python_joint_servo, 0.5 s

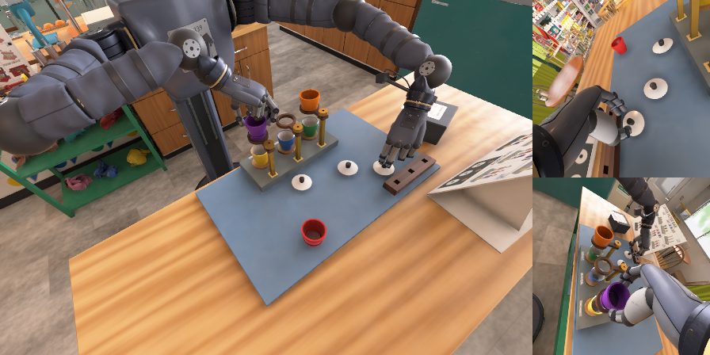R joints 95 39 -85 125 77 -64 37, 421 -14 198, 0 0 -100, 58 82 0, 52, tips 15 14 124, 24 81 125, 6 81 125, -10 43 56, -22 42 51. L joints 84 36 -95 50 126 -63 -67, 669 243 66, -1 0 -100, -34 94 0, 28, tips 15 -25 124, 24 -68 125, 6 -68 125, -10 -40 66, -21 -39 59. Torso joints 698. Base. Camera 860 -269 589, -54 32 -78, 61 78 -10
right.servo_j([1.666, 0.673, -1.480, 2.190, 1.345, -1.114, 0.642])
right.gripper.move(0.052)
right.move_thumb(0.015, 0.014, 0.124)
right.move_index(0.024, 0.081, 0.125)
right.move_middle(0.006, 0.081, 0.125)
right.move_ring(-0.010, 0.043, 0.056)
right.move_little(-0.022, 0.042, 0.051)
left.servo_j([1.471, 0.631, -1.650, 0.881, 2.192, -1.096, -1.162])
left.gripper.move(0.028)
left.move_thumb(0.015, -0.025, 0.124)
left.move_index(0.024, -0.068, 0.125)
left.move_middle(0.006, -0.068, 0.125)
left.move_ring(-0.010, -0.040, 0.066)
left.move_little(-0.021, -0.039, 0.059)
torso.move(0.698)
base.move(0.000, 0.000, 0.000)

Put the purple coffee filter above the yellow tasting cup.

right.servo_j([1.644, 0.675, -1.494, 2.195, 1.315, -1.102, 0.647])
right.gripper.move(0.037)
right.move_thumb(0.015, 0.025, 0.123)
right.move_index(0.023, 0.076, 0.125)
right.move_middle(0.006, 0.074, 0.124)
right.move_little(-0.021, 0.041, 0.051)
